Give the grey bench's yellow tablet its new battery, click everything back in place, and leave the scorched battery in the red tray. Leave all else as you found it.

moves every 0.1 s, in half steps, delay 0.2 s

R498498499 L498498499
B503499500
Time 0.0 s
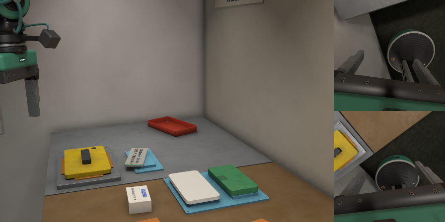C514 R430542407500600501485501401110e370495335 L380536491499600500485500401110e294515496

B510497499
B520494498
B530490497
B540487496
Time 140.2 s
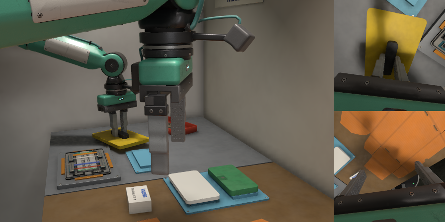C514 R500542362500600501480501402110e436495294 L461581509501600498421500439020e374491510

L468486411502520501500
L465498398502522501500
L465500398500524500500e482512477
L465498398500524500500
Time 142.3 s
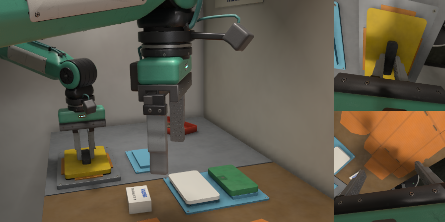C514 R500542362500600501480501402110e436495294 L445582463500600500404500472020e366496500

hold
hold
L497514500
L497496500
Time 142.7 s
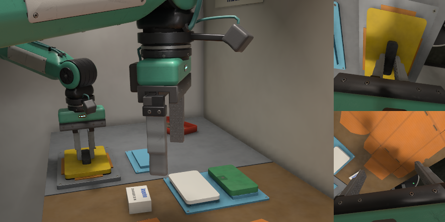C514 R500542362500600501480501402110e436495294 L445582463500600500404500472020e367497500

L497492500
hold
hold
hold
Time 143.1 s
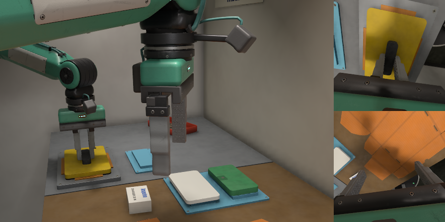C514 R500542362500600501480501402110e436495294 L445582463500600500404500472020e366496500

L498492499500500500522
hold
hold
hold
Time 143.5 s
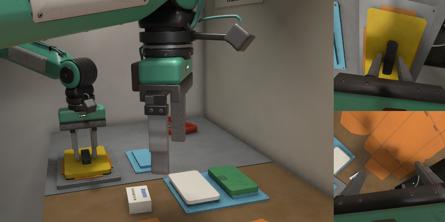C514 R500542362500600501480501402110e436495294 L445581463500600500404500472042e366496500

L498498499
L498488499
L500476500500500500507
L506456502
L515440503500500500537e506494512
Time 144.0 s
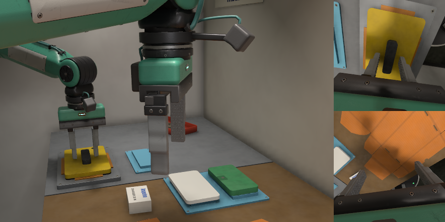C514 R500542362500600501480501402110e436495294 L445580463500600500404500472042e366496501

L536436511
L559440518500500500532
L565446520
L557454517500500500509
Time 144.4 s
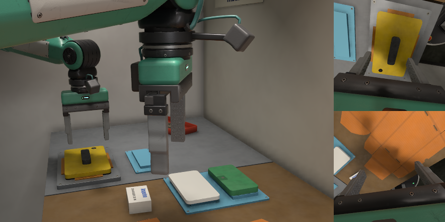C514 R500542362500600501480501402110e436495294 L450569464500600500404500472079e368494504

L539468511
L523480506
L509488501
hold
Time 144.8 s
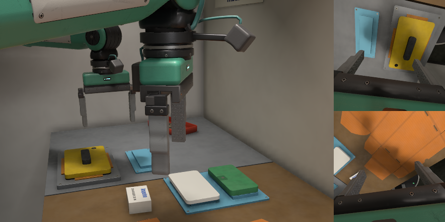C514 R500542362500600501480501402110e436495294 L462560468500600500404500472110e378495507

hold
hold
hold
hold
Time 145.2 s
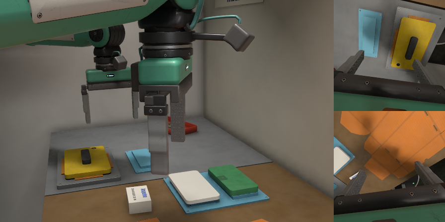C514 R500542362500600501480501402110e436495294 L463558468500600500404500472110e380495508

hold
hold
hold
hold
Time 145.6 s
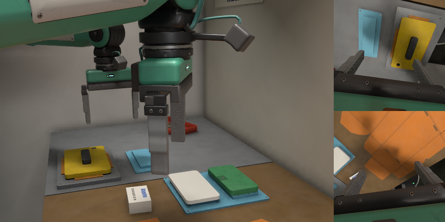C514 R500542362500600501480501402110e436495294 L463559468500600500404500472110e380495507

hold
hold
hold
hold
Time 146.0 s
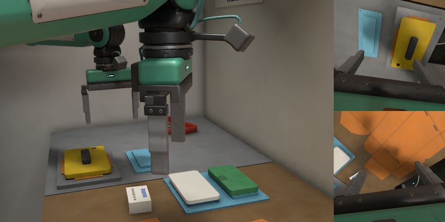C514 R500542362500600501480501402110e436495294 L463559468500600500404500472110e380495507

done
